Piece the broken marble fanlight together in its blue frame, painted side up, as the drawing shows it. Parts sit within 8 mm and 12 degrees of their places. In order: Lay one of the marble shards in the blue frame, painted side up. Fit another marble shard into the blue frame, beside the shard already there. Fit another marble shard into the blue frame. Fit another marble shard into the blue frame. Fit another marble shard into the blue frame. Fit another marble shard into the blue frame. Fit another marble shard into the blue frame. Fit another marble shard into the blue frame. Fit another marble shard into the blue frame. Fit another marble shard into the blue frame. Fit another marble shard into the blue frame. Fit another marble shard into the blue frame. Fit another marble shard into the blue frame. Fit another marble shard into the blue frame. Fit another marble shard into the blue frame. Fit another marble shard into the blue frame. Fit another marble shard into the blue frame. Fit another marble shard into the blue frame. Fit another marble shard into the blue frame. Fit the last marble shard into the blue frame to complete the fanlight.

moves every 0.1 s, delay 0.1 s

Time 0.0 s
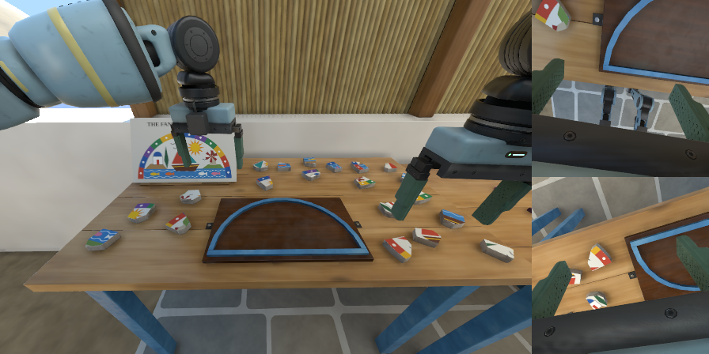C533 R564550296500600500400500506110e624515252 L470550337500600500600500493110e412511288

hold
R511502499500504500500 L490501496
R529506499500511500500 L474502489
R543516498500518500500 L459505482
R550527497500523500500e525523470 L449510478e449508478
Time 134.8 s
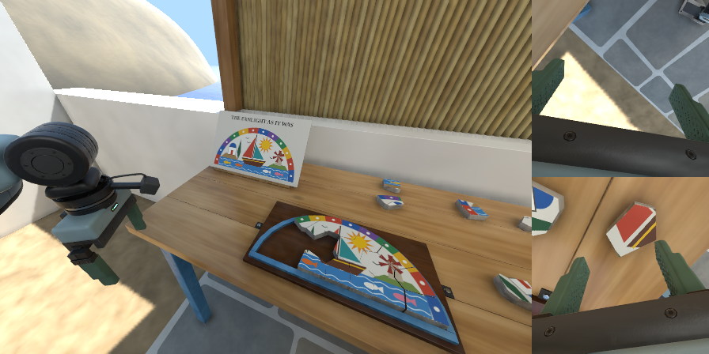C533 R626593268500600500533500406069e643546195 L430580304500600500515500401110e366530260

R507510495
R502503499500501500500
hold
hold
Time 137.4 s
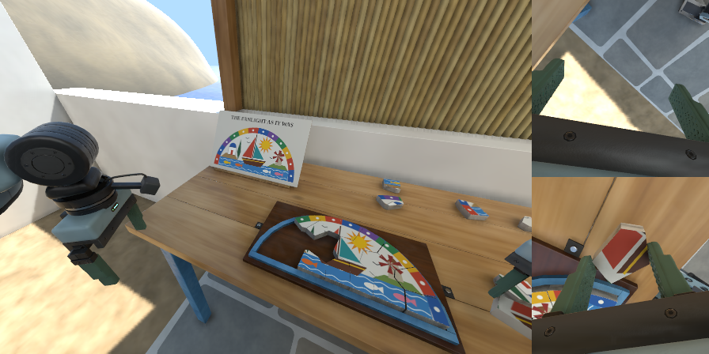C533 R601588281500600500533500406055e644546214 L430581304500600500515500401110e366530260

R445500529500497500500
R444500529500497501500
R444500529500497501500
R445500529501497500500e469497555
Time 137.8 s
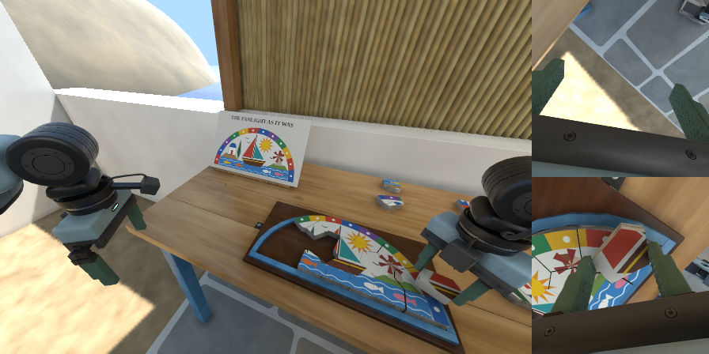C533 R577588293500600499537499407055e637544241 L430581304500600500515500401110e366530260

R445499528501497500500e464496552
R444499528500497500500e461495548
R444500528500497501500
R448501527
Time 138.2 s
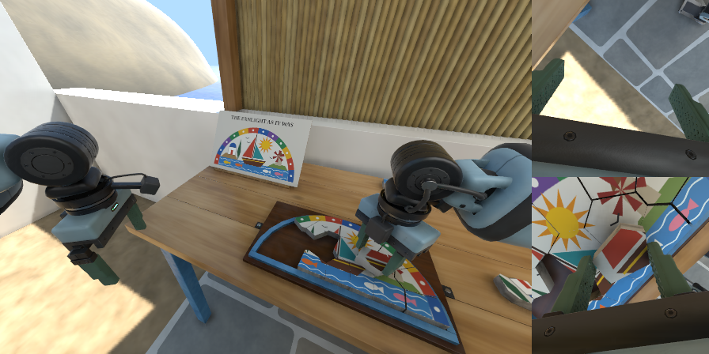C533 R552588305501600499542499409055e621543265 L430580304500600500515500401110e366530260

R453503525501498500500
R465506518
R478509512
R490506506
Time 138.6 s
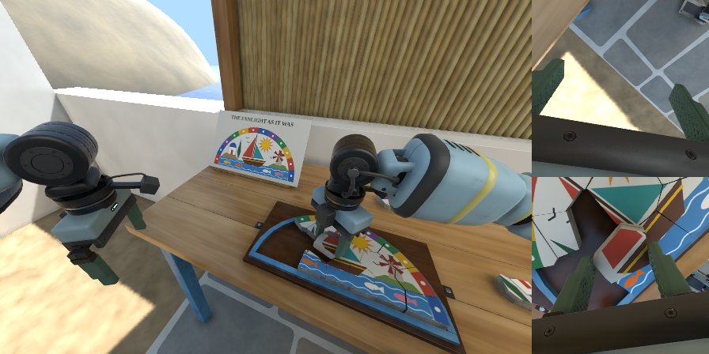C533 R535589314501600500544499410055e603543279 L430580304500600500515500401110e366530260

hold
hold
hold
hold
hold
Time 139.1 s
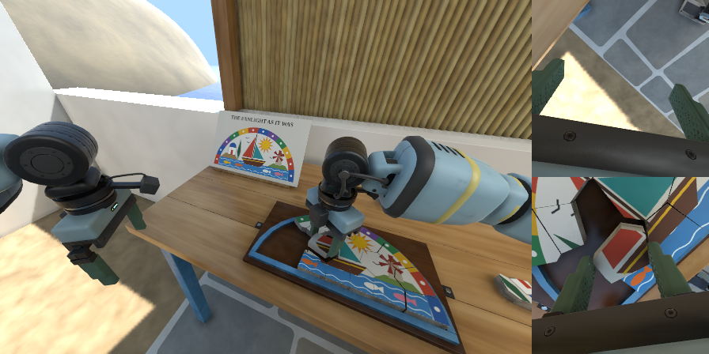C533 R532591315500600500544500410055e601544280 L430580304500600500515500401110e366530260

R501500500
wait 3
R500501500500499500500
R500503500
R500507500500499500500
R500510500
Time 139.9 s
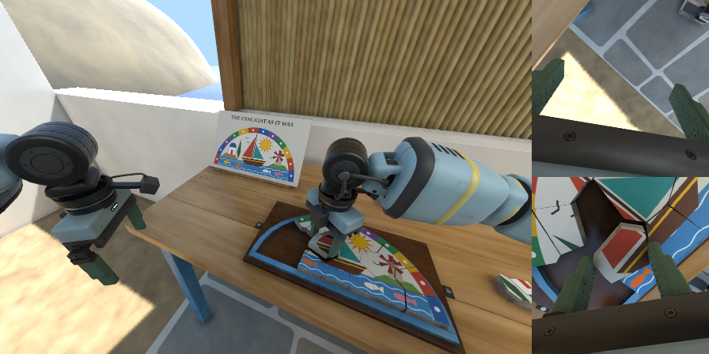C533 R532591316500600500544500410055e601544280 L430580304500600500515500401110e366530260

R500511500
R500510500
R500506499
R501502498
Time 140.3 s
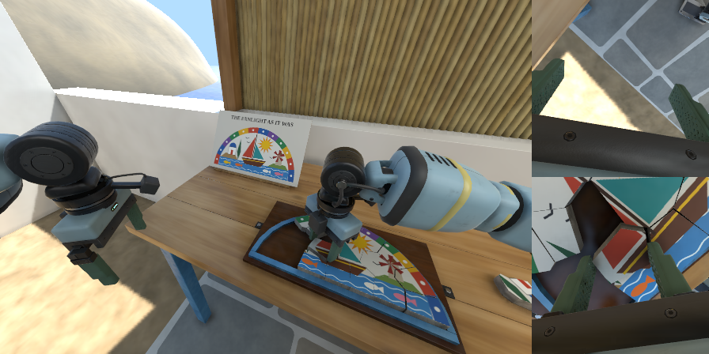C533 R532596316500600500545500411055e601546280 L430580304500600500515500401110e366530260

R501500498
R501500498
R500500497
hold
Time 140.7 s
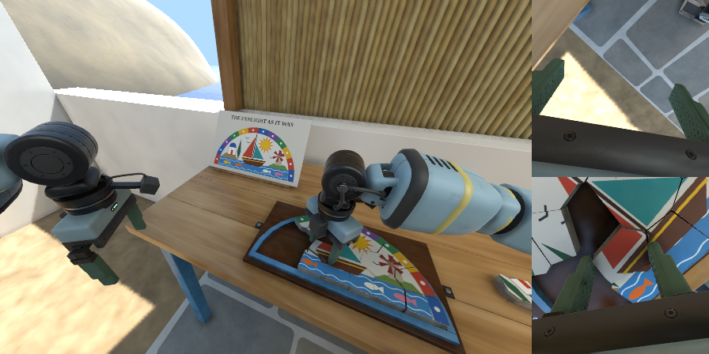C533 R533597315500600500545500411055e602547280 L430580304500600500515500401110e366530260

hold
R501500499500500500510
R501500499500500500507
R500500500
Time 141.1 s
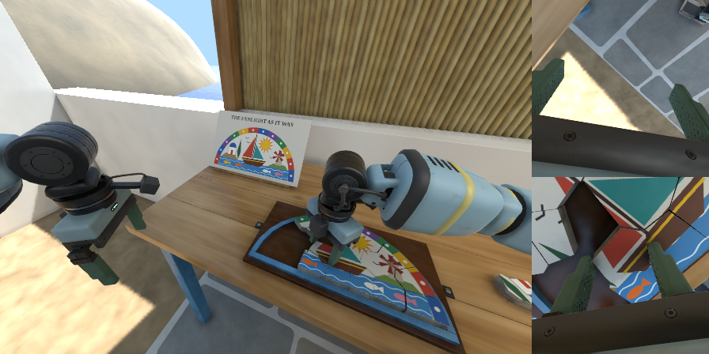C533 R533597314500600500545500411063e602547279 L430580304500600500515500401110e366530260

hold
hold
hold
R500491500
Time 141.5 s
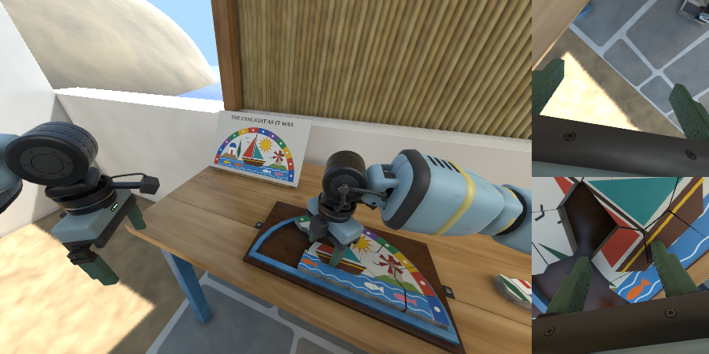C533 R533597314500600500545500411062e602547280 L430580304500600500515500401110e366530260

R504483500500499500500
R521482498500494500500e516490490
R540486496500487500500e530491480
R554492495500481500500
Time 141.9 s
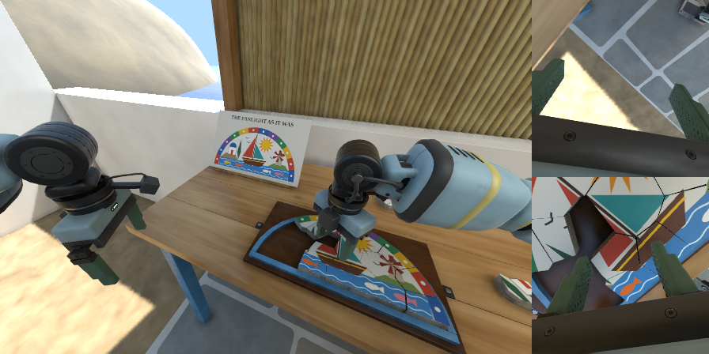C533 R537591314500600500548500412062e605544278 L430580304500600500515500401110e367530260

R559497494499477500500
R560500494499475500500
R560500494500473500500
R560500494500470500500
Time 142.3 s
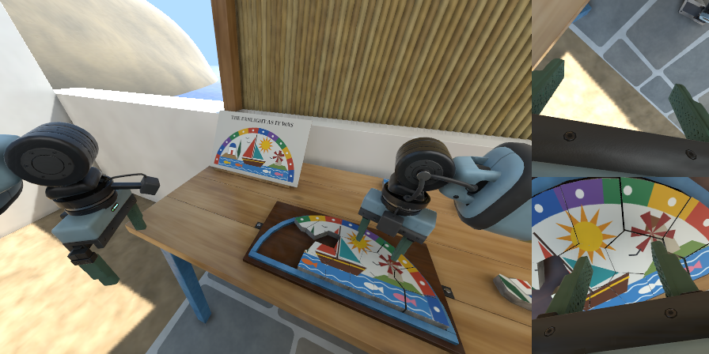C533 R561589312500600500574500433062e622544264 L430581304500600500515500401110e366530260

R560500494500469500500
R560500495500468500500e522500465
R560500495500467499500e519499466
R560500494500466499500e516499467
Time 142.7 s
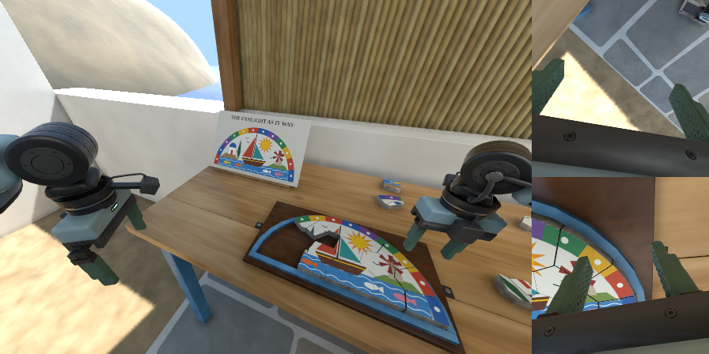C533 R591589309500600500598500479062e634545247 L430580304500600500515500401110e366530260

R560500494500466500500
R560500495500466500500
R560501494500466499500
R560500494500466499500
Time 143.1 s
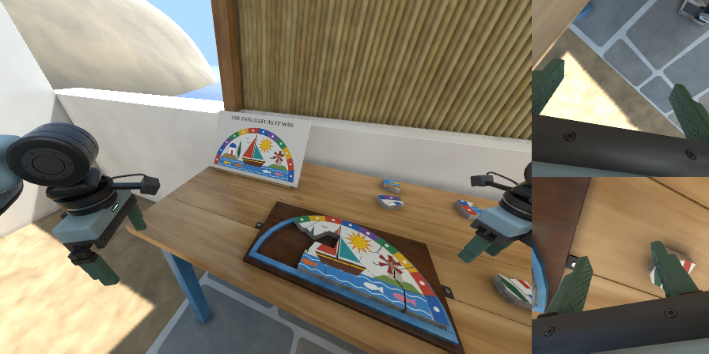C533 R614590307500600500597500523062e640546235 L430581304500600500515500401110e366530260

R560499494500467500500
R560500494499468500500
R560500495500470499500
R560500495500472499500
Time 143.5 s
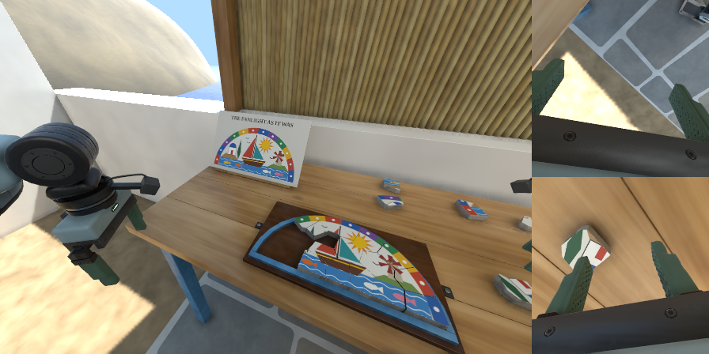C533 R640589305499600500575501567062e642546228 L430581304500600500515500401110e366530260

R559500494500473500500
R556500495500476500500e498494510
R551500496500480499500e495495515
R540499497500486499500e495497517
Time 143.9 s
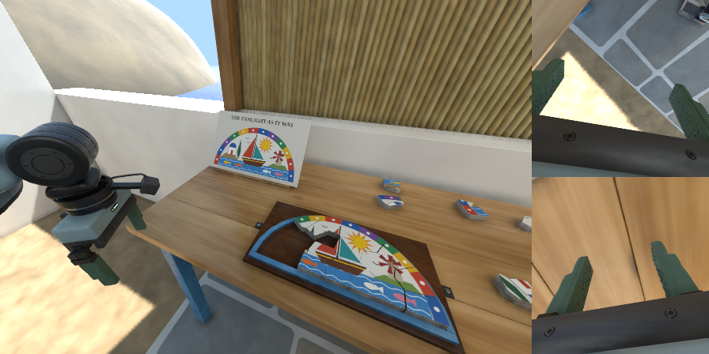C533 R666590302499600500543501590062e641545230 L430581304500600500515500401110e366530260

R527500498500491499500
R514499500500495499500
hold
hold
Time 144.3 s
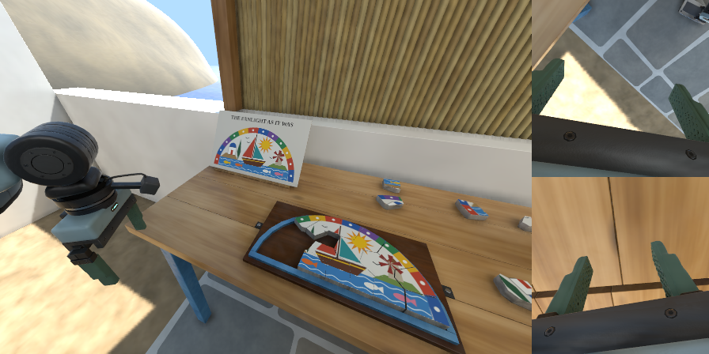C533 R679589301499600500529500596062e639544236 L430580304500600500515500401110e366530260

hold
hold
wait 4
R499501500 B504499500
B514495500
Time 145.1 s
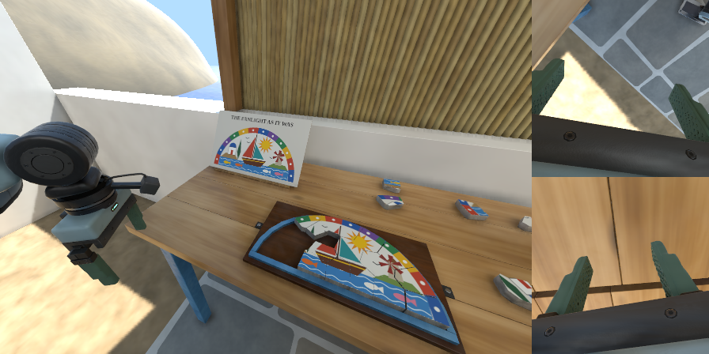C533 R679589301500600500529500596062e639544236 L430580304500600500515500401110e366530260

R500501502 B527489500
B540484500
B549481500
B553480500
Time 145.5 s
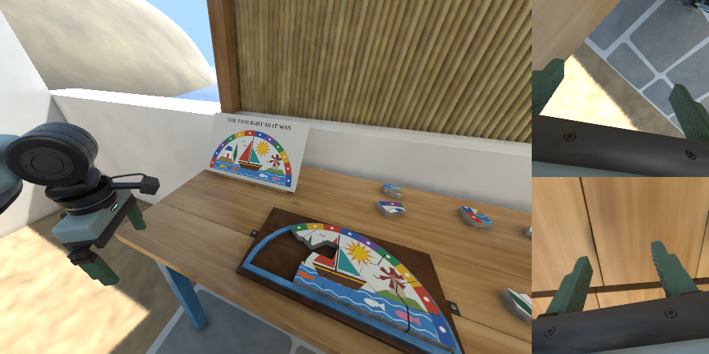C532 R679589302500600500529500596062e639544236 L430580304500600501515501401110e366531261

B552480500
B547482500
B537486500
B524491500
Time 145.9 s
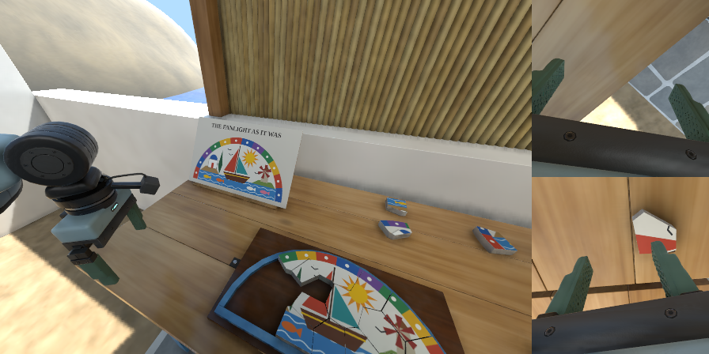C533 R679589302500600500529500596062e639544235 L430580304500600500515500401110e366530260

B510496500
hold
hold
hold
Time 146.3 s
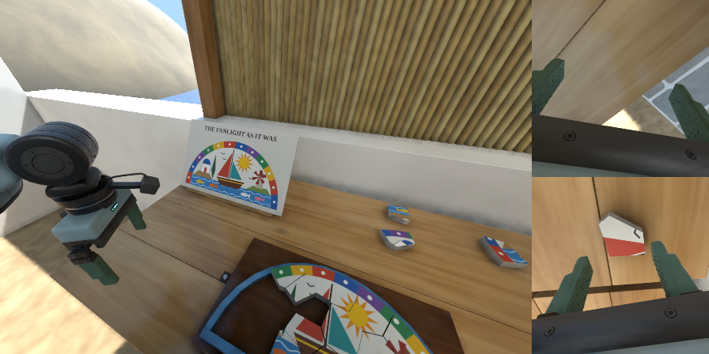C533 R679589302500600500529500596062e639544236 L430580304500600500515500401110e366530260

hold
hold
hold
hold
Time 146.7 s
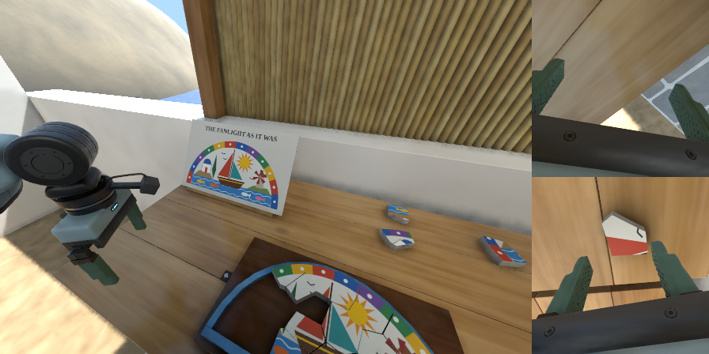C533 R679589302500600500529500596062e639544236 L430580304500600500515500401110e366530260

R500508503
R500516506
R500517504
R501514501
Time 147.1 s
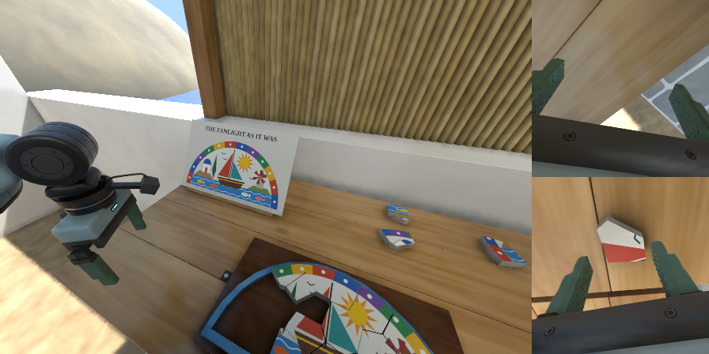C533 R679593303500600500529500596062e639545237 L430580304500600500515500401110e366530260

R501508500
hold
hold
hold
hold
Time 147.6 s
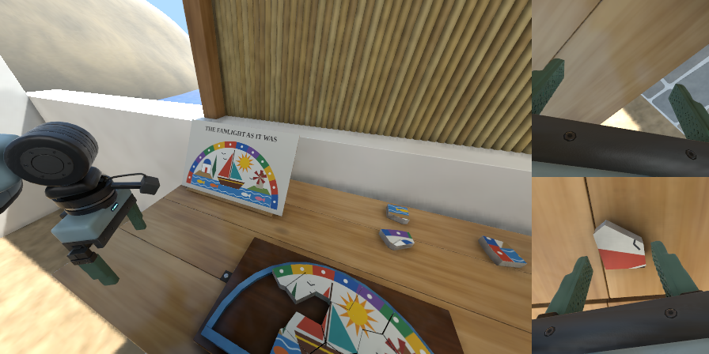C533 R679596303500600500529500596062e639547237 L430580304500600500515500401110e366530260

hold
R500499499
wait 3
R501507501
R501512502500499500500
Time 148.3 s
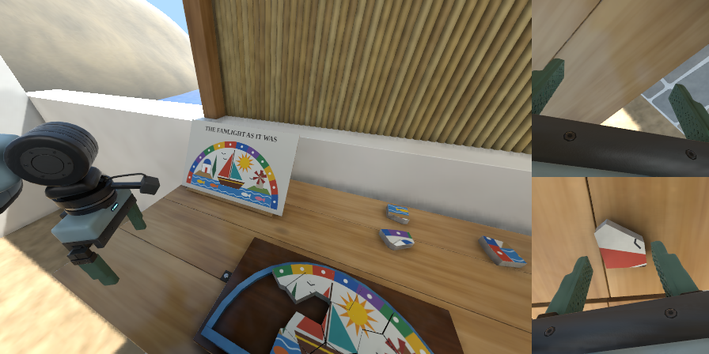C533 R679596303500600500529500596062e639547237 L430580304500600500515500401110e366530260

R501511501
R501507500
R500504499
hold
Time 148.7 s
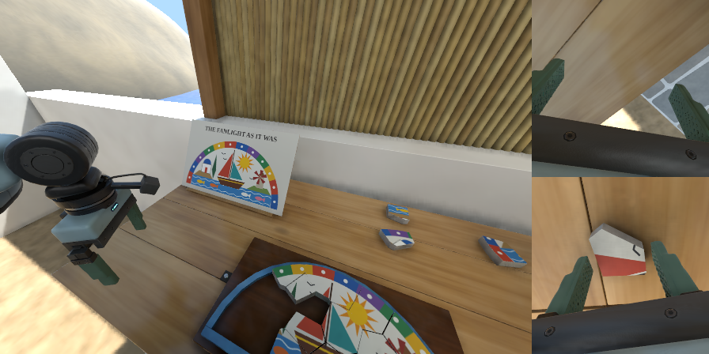C533 R679601303500600500528500596062e638548238 L430580304500600500515500401110e366530260

R500500500
hold
R500500500500500500461
hold
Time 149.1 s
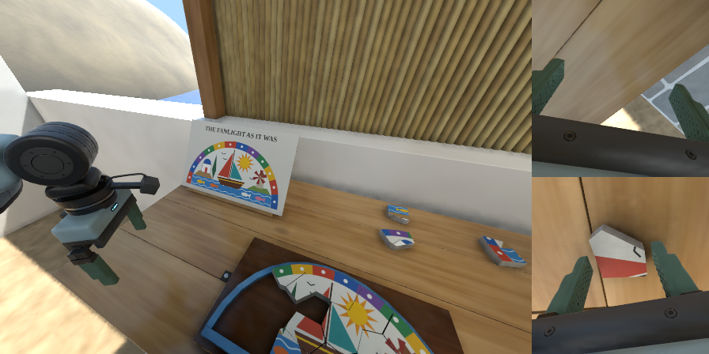C533 R679601303500600500528500596061e639548238 L430580304500600500515500401110e366530260

hold
hold
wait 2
R500486500
R497473500
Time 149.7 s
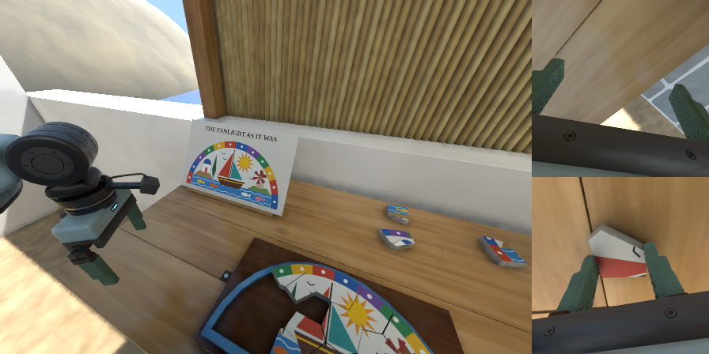C533 R679601303500600500528500596047e639548238 L430580304500600500515500401110e366530260

R481469499
R464473497500501500500
R452484495500502500500
R445494494
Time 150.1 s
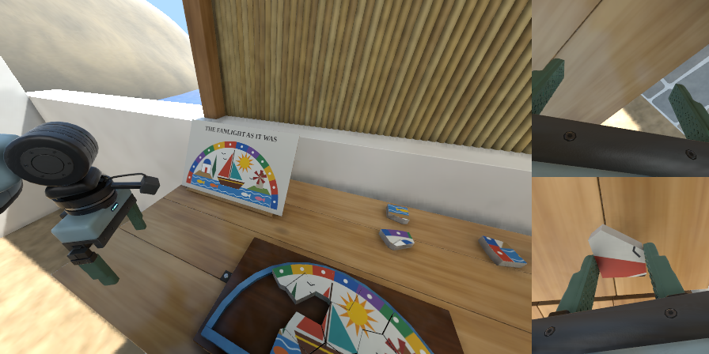C533 R671589303500600500529500596047e640545232 L430580304500600500515500401110e366530260

R441499493500502501500
R438500493500503501500
R438500494
R438500494499502501500
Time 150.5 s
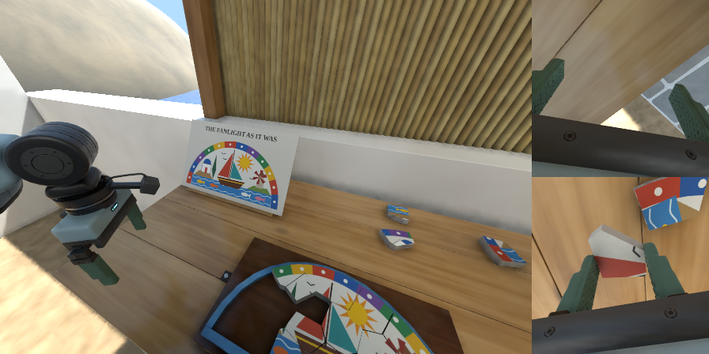C533 R646588300501600500532499595047e643546223 L430580304500600500515500401110e366530260

R438500494500503501500e500498502
R438500493500503501500e500496506
R438500493500503501500
R438500494499503501500
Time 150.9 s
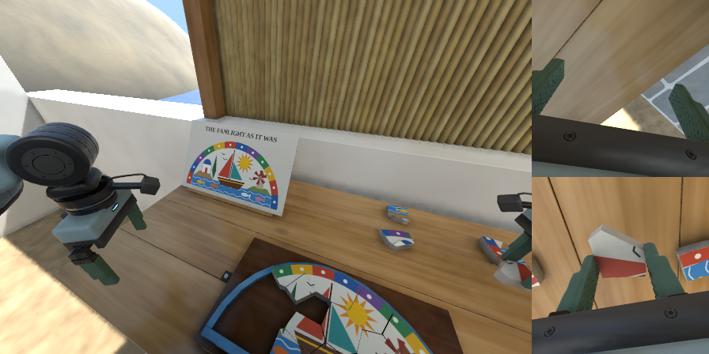C533 R623588297501600500535499594047e643546223 L430581304500600500515500401110e366531260

R438500494499503501500
R437501494500502501500
R438500494500502501500e489497532
R438500493500503501500e486494535
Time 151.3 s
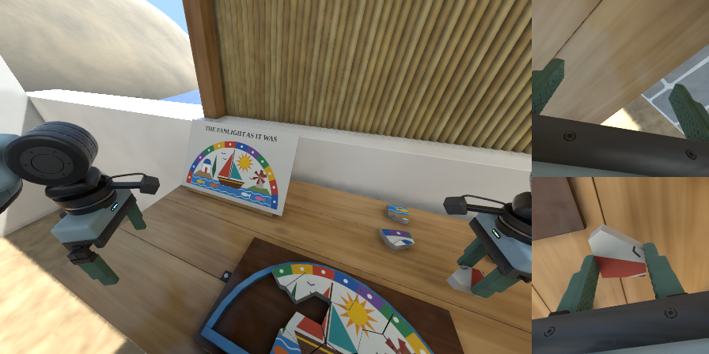C533 R597587294501600500539500592047e640545233 L430580304500600500515500401110e366530260

R438500493500503501500
R438500494500502501500
R439500494500502500500
R439500494500502500500e467496546
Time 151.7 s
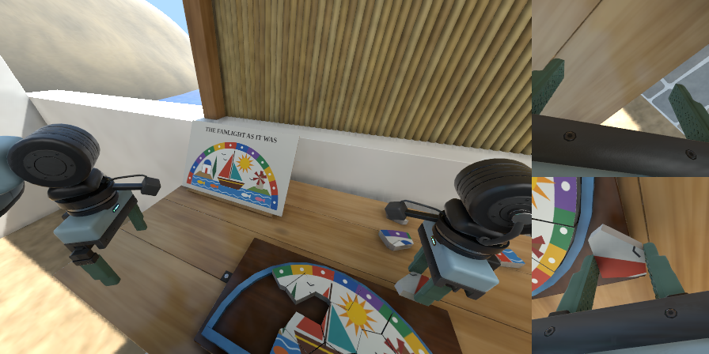C533 R567589291500600500542500591047e632544250 L430581304500600500515500401110e366531260

R439500493500502501500e462493544
R440499493500502501500e456492542
R443500494500502500500
R447502495500502500500
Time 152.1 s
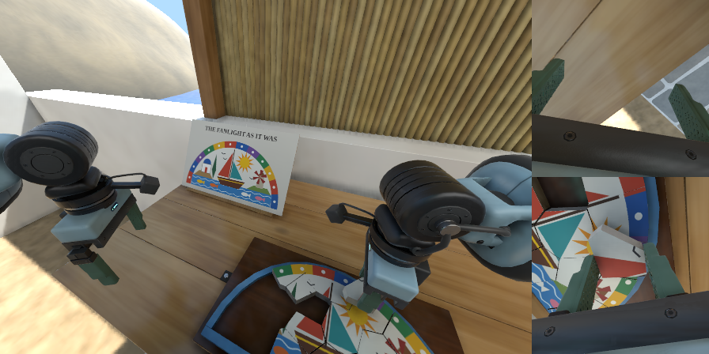C533 R540588287500600500545500589047e615541270 L430580304500600500515500401110e366530260

R460505496
R474508497
R488507498
hold
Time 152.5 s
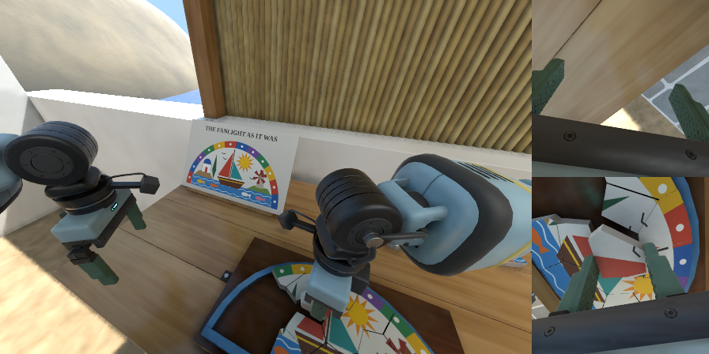C533 R522590285501600500547500588047e599541281 L430580304500600500515500401110e366530260

R500500500
hold
hold
R501501501
R502502502
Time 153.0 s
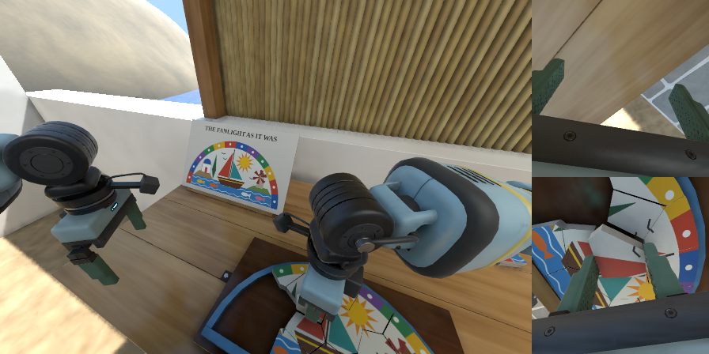C533 R521591285500600500547500588047e599542281 L430580304500600500515500401110e366530260

hold
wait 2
R500500500
R500501499
R500502499500499500500
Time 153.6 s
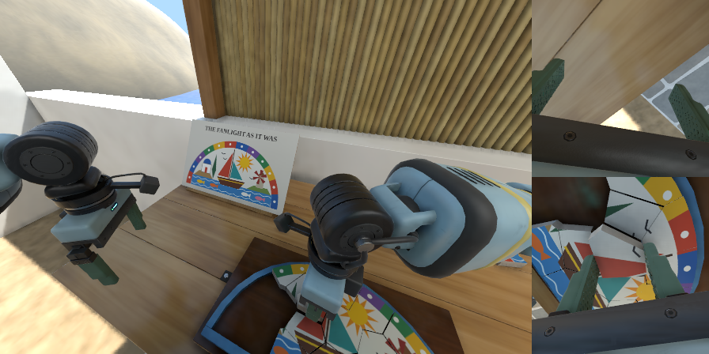C533 R522591286500600500547500588047e599542281 L430580304500600500515500401110e366530260

R500503500
R500504500
R500504500
R500504500
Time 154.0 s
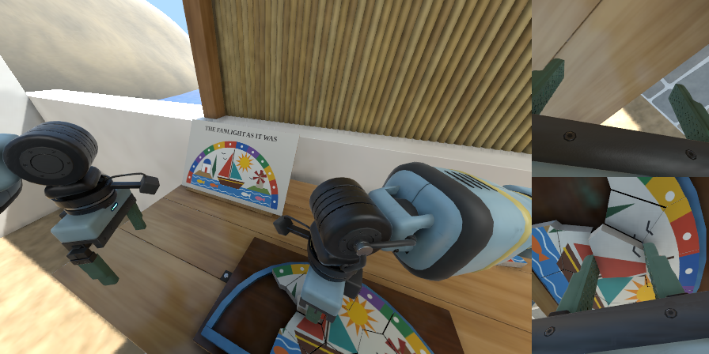C533 R522593285500600500546500589047e599543281 L430580304500600500515500401110e366530260

R500504500
R500504500
R500504500
R500505499
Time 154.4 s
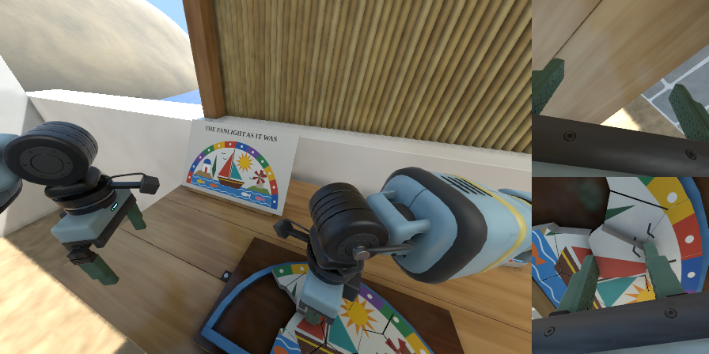C533 R522595286500600500546500589047e599544281 L430580304500600500515500401110e366530260

R500505499
R500503500
R501501500
hold
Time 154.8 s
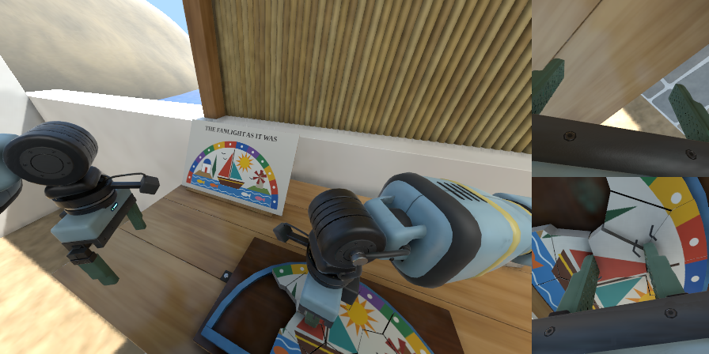C533 R522597285500600500546500589047e599545281 L430580304500600500515500401110e366530260

hold
hold
R500500500500500500510
R500500500500500500507
hold
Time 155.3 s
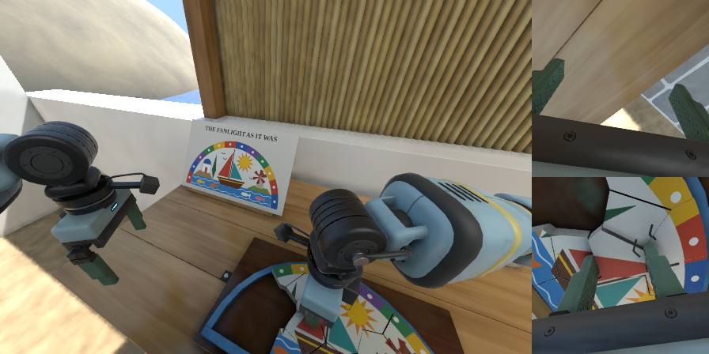C533 R522597285500600500546500589051e599545281 L430580304500600500515500401110e366530260

hold
hold
hold
R500493500
R503485500500501500500
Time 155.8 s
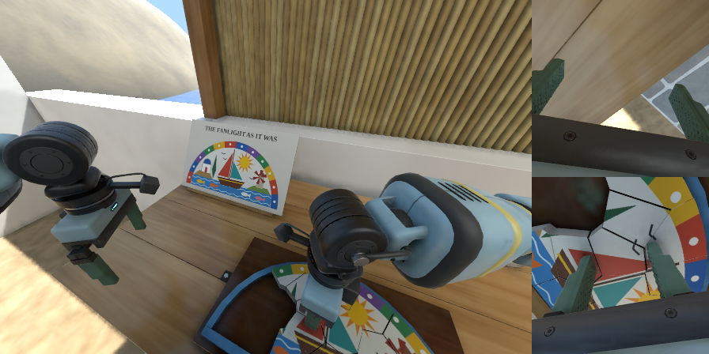C533 R522596285500600500546500589054e599545281 L430580304500600500515500401110e366530260

R520485501500506500500
R540490501500511500510e536493477
R552495500500516500500e547495467
R556498497499520500500
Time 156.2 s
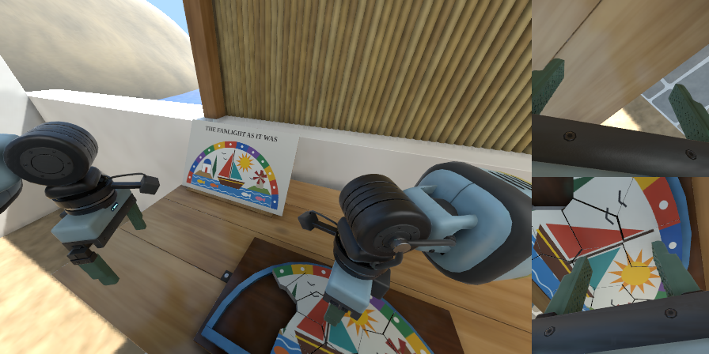C533 R531591286500600500554500584064e608543276 L430580304500600500515500401110e366530260

R557500494499523500500
R557500492500525500500
R557500489500527499500
R556500486500528499500
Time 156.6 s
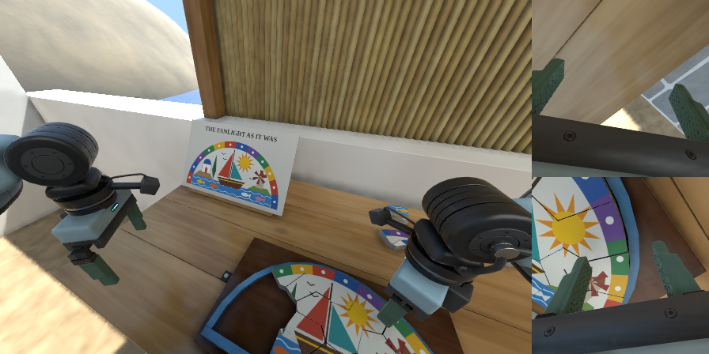C533 R559591283499600500582500558064e628544256 L430581304500600500515500401110e366530260

R555500483500528499500
R554500480499528500500
R553500477499528500500
R551500475500527499500
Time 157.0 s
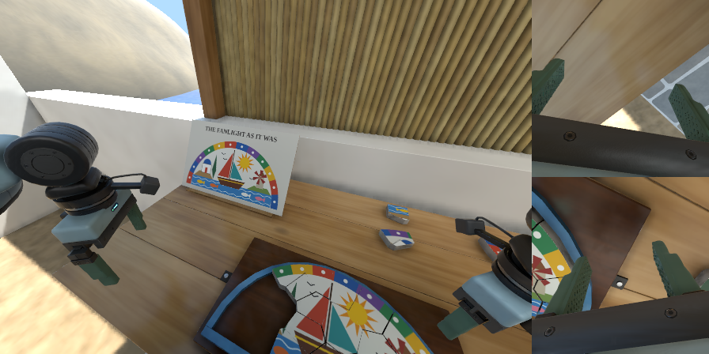C533 R583591275499600500598501518064e641545230 L430581304500600500515500401110e366530260

R550500472500526499500
R548501470500524500500
R543504470500520500500e496505441
R537507472499516499500e492506451
